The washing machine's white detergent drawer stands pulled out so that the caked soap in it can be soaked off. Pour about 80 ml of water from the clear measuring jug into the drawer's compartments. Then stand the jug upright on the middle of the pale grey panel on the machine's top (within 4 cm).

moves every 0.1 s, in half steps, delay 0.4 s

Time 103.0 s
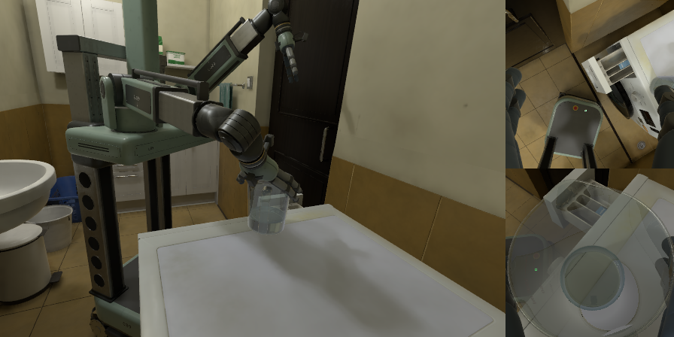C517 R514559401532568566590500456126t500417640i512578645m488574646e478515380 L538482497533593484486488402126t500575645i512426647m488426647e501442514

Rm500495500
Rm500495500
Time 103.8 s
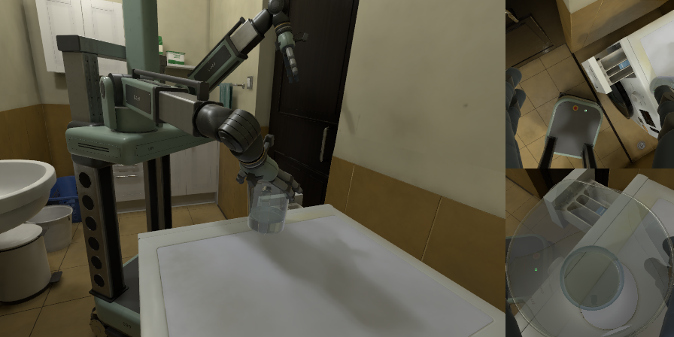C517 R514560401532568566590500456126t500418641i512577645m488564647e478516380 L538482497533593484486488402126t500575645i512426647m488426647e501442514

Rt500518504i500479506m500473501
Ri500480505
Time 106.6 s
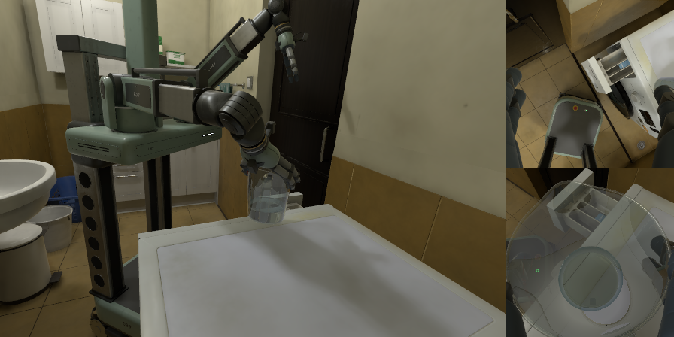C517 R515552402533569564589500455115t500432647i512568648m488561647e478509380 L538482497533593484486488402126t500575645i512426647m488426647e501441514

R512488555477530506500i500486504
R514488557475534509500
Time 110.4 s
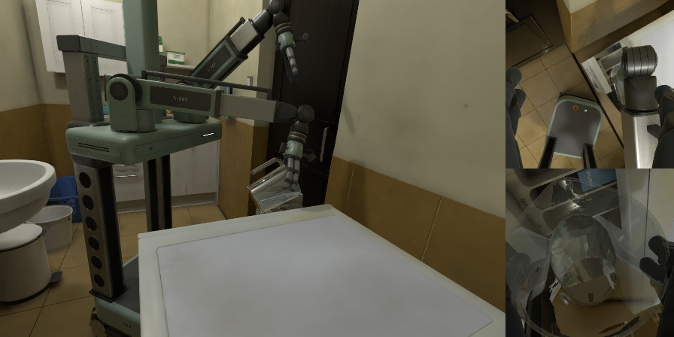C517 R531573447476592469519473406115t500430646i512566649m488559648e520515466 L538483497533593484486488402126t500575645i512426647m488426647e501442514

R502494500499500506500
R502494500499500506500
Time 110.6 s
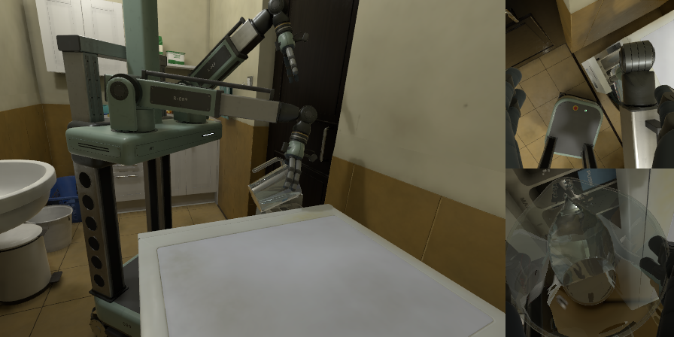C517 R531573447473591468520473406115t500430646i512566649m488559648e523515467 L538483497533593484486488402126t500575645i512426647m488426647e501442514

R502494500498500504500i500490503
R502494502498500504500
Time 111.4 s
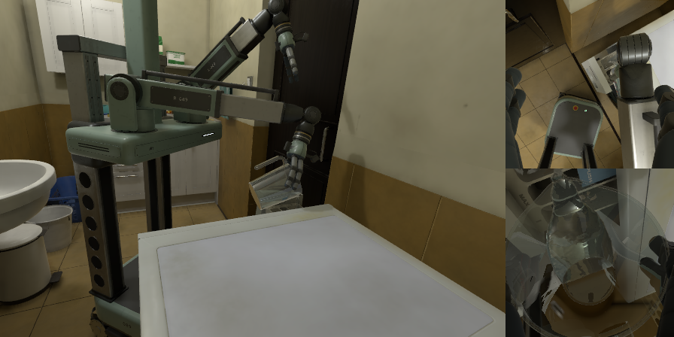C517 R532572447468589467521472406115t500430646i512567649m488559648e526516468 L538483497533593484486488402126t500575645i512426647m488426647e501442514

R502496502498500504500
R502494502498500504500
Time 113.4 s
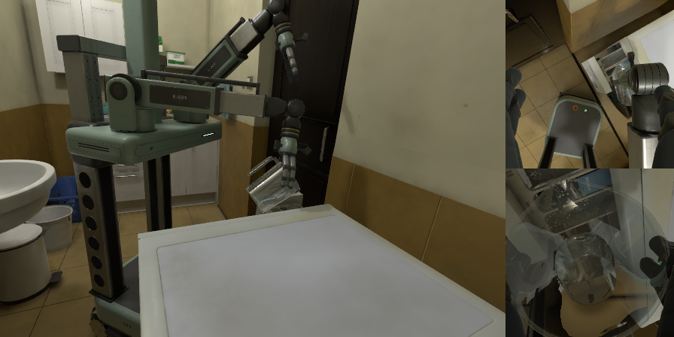C517 R529570446492596474514475404115t500430646i512567649m488559648e509510463 L538482497533593484486488402126t500575645i512426647m488426647e501442514

R498498500
hold
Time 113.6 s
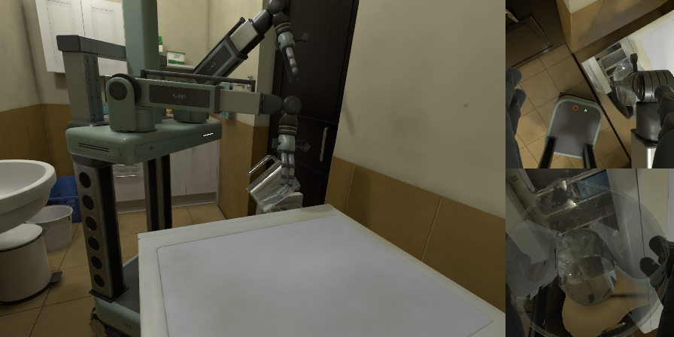C517 R529569446494597475514476404115t500430646i512567649m488559648e507509463 L538483497533593484486488402126t500575645i512426647m488426647e501442514

R498498500500500500500
R500496500
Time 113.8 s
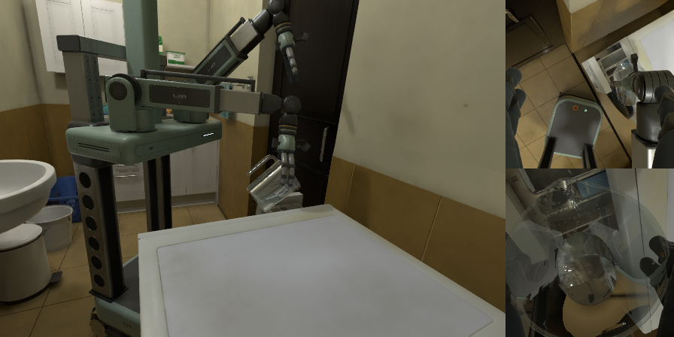C517 R529569446494597475514476404115t500430646i512567649m488559648e507509463 L538483497533593484486488402126t500575645i512426647m488426647e501442514

hold
hold
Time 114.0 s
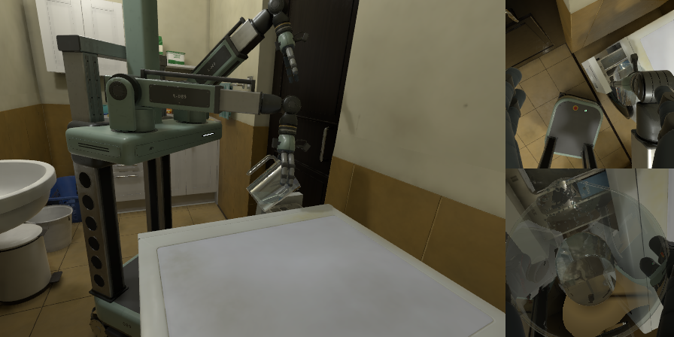C517 R529569446494597475514476404115t500430646i512567649m488559648e507509463 L538483497533593484486488402126t500575645i512426647m488426647e501442514

hold
hold
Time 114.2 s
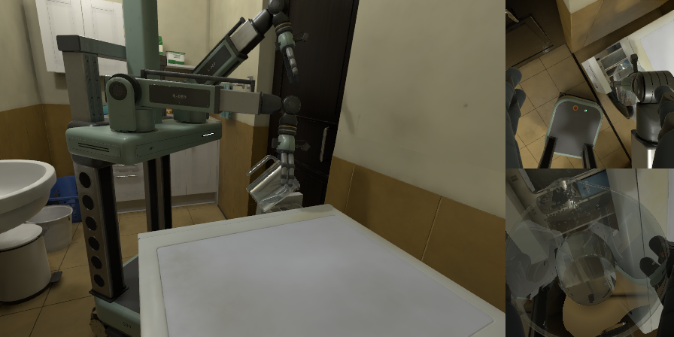C517 R528569446495597475514476404115t500430646i512567649m488559648e507509463 L538483497533593484486488402126t500575645i512426647m488426647e501442514

Ri500491503
hold
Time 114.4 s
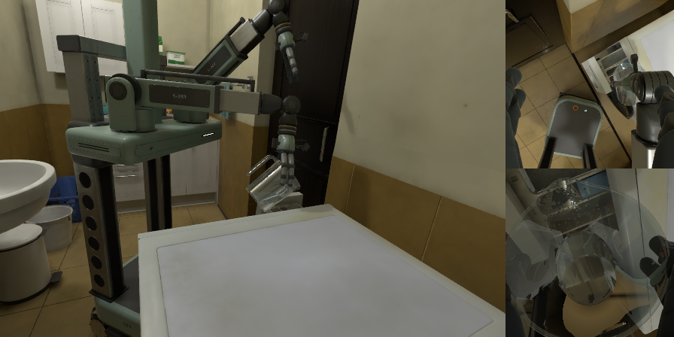C517 R529569446495597475514476404115t500430646i512567649m488559648e507509463 L538483497533593484486488402126t500575645i512426647m488426647e501442514

hold
hold
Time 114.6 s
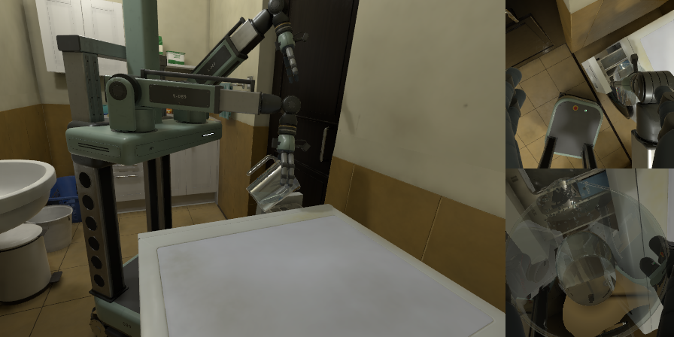C517 R529569446495597475514476404115t500430646i512567649m488559648e507509463 L538483497533593484486488402126t500575645i512426647m488426647e501442514

hold
hold
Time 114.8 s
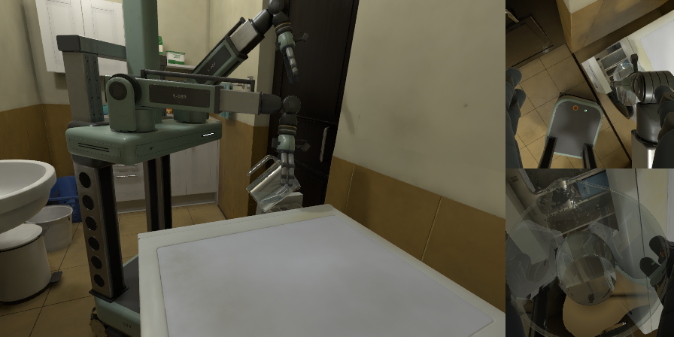C517 R529569446495597475514476404115t500431646i512568648m488559648e507509463 L538483497533593484486488402126t500575645i512426647m488426647e501442514

hold
hold
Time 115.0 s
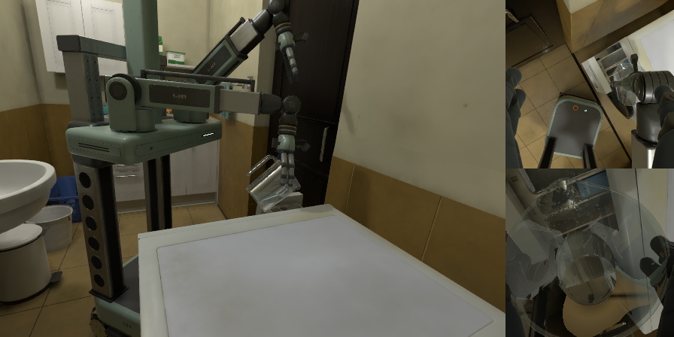C517 R529569446495597475514476404116t500431646i512568648m488559648e507509463 L538483497533593484486488402126t500575645i512426647m488426647e501442514

hold
hold
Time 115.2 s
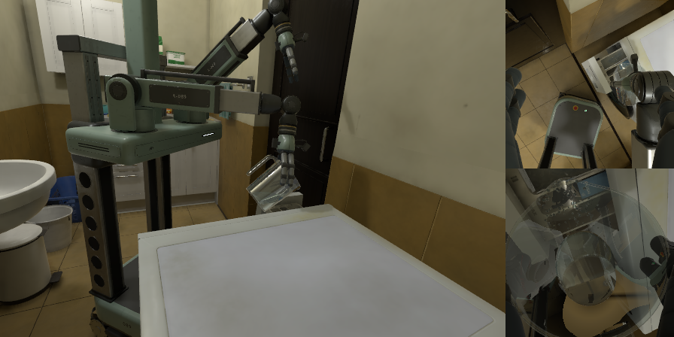C517 R529569446495597475514476404115t500431646i512568648m488559648e507509463 L538483497533593484486488402126t500575645i512426647m488426647e501442514

hold
hold
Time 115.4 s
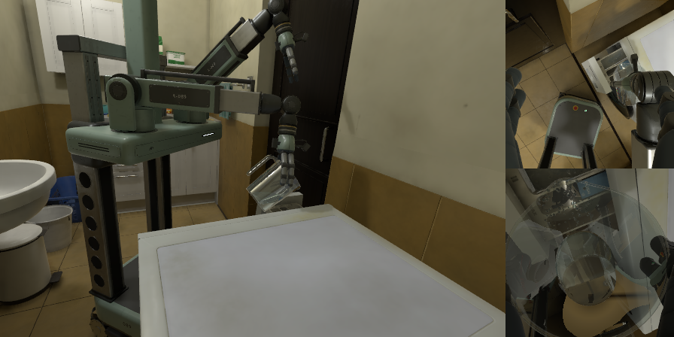C517 R529569446495597475514476404115t500431646i512568648m488559648e507509463 L538483497533593484486488402126t500575645i512426647m488426647e501442514

hold
hold
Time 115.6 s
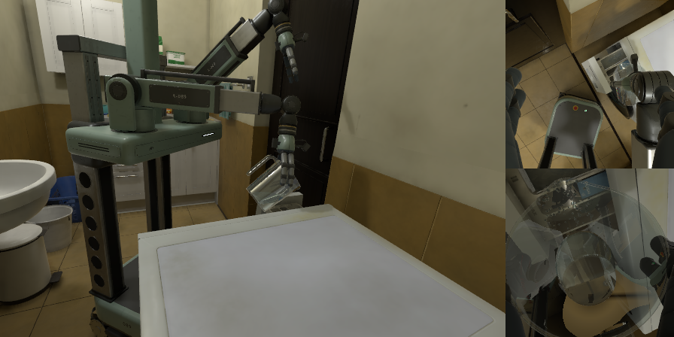C517 R529569446495597475514476404115t500431646i512568648m488559648e507509463 L538483497533593484486488402126t500575645i512426647m488426647e501442514

hold
hold
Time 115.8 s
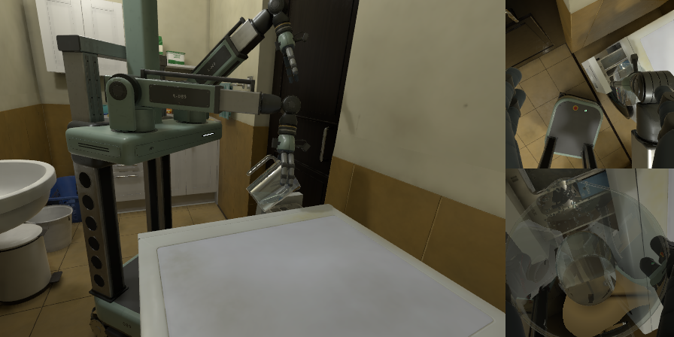C517 R529569446495597475514476404115t500431646i512568648m488559648e507509463 L538483497533593484486488402126t500575645i512426647m488426647e501442514

hold
hold
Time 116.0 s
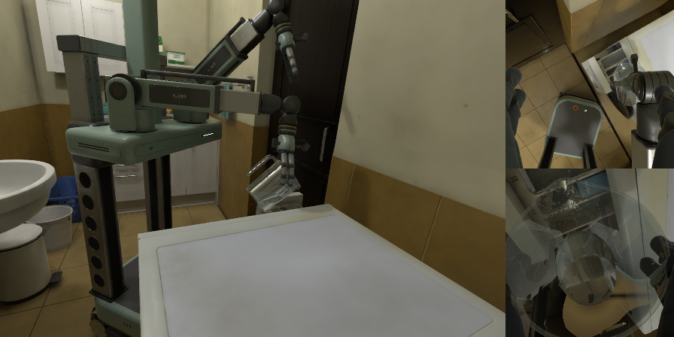C517 R529569446495597475514476404115t500431646i512568648m488559648e507509463 L538483497533593484486488402126t500575645i512426647m488426647e501442514

hold
hold
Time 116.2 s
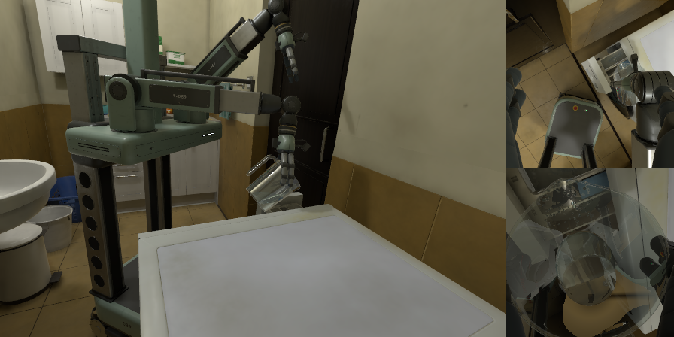C517 R529569446495597475514476404115t500431646i512568648m488559648e507509463 L538483497533593484486488402126t500575645i512426647m488426647e501442514

hold
hold
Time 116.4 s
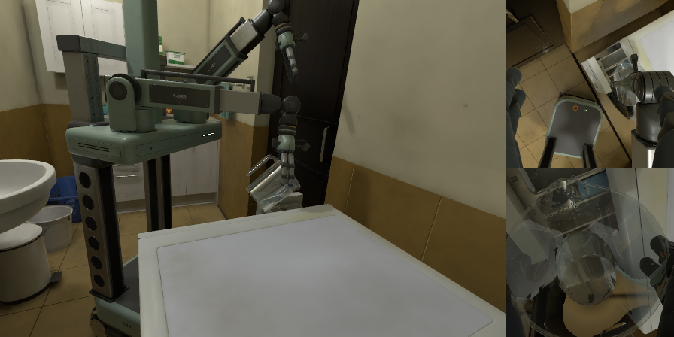C517 R529569446495597475514476404115t500431646i512568648m488559648e507509463 L538483497533593484486488402126t500575645i512426647m488426647e501442514

hold
hold
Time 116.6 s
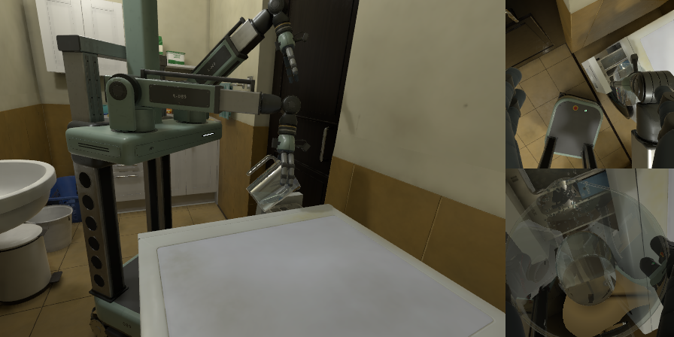C517 R529569446495597475514476404115t500431646i512568648m488559648e507509463 L538483497533593484486488402126t500575645i512426647m488426647e501442514

hold
hold
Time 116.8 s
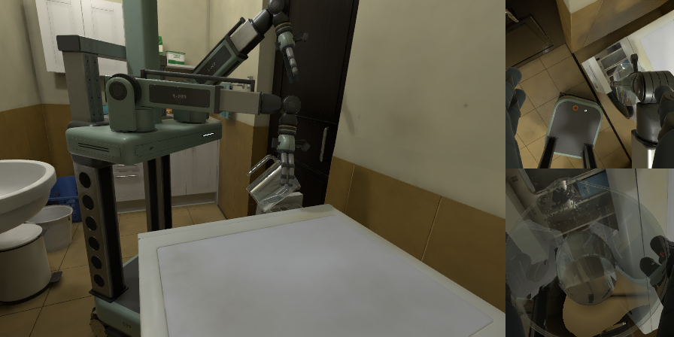C517 R529569446495597475514476404115t500431646i512568648m488559648e507509463 L538483497533593484486488402126t500575645i512426647m488426647e501442514

hold
hold
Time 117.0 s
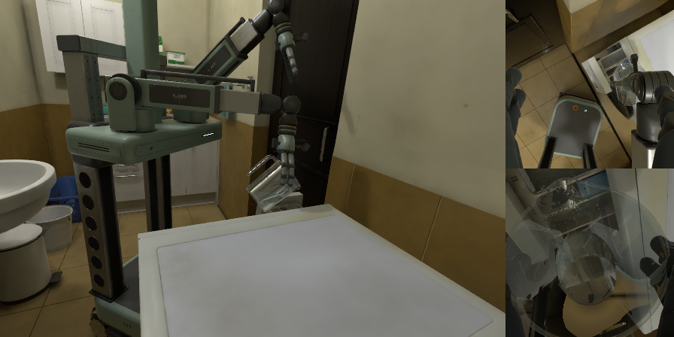C517 R529569446495597475514476404115t500431646i512568648m488559648e507509463 L538483497533593484486488402126t500575645i512426647m488426647e501442514

hold
hold
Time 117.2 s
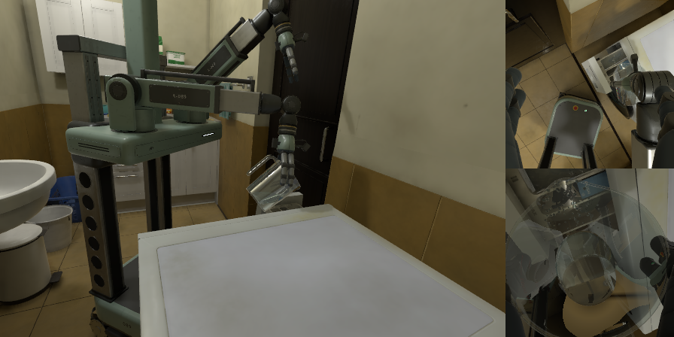C517 R529569446495597475514476404115t500431646i512568648m488559648e507509463 L538483497533593484486488402126t500575645i512426647m488426647e501442514

hold
hold
